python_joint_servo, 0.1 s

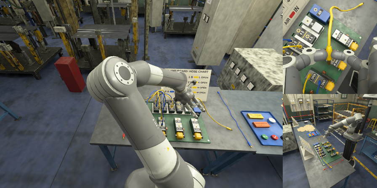R joints -43 43 -78 125 25 33 106, 481 -286 273, 8 -52 -85, -97 -25 6, 5, tips 0 -17 156, 30 102 174, 0 12 159, -30 107 171. Torso joints 892. Base. Head -13 45. Camera 19 139 904, 69 -16 -71, -22 -97 0
arm.servo_j([-0.757, 0.742, -1.360, 2.175, 0.431, 0.573, 1.849])
arm.gripper.move(0.005)
arm.move_thumb(0.000, -0.017, 0.156)
arm.move_index(0.030, 0.102, 0.174)
arm.move_middle(0.000, 0.012, 0.159)
arm.move_ring(-0.030, 0.107, 0.171)
torso.move(0.892)
base.move(0.000, 0.000, 0.000)
head.move(-0.225, 0.789)

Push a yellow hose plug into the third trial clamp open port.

arm.servo_j([-0.790, 0.797, -1.312, 2.250, 0.540, 0.335, 1.897])
arm.gripper.move(0.000)
arm.move_thumb(0.000, 0.000, 0.146)
arm.move_index(0.030, 0.108, 0.170)
arm.move_middle(0.000, -0.015, 0.140)
arm.move_ring(-0.030, 0.109, 0.170)
